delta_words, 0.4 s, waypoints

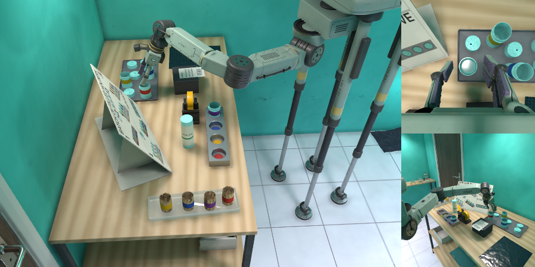R -261 923 1295, -44 90 -4, -9 0 100, 64. Base. Camera 1031, -1 70 71, 100 2 0

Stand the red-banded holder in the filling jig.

R down 36 B500500500
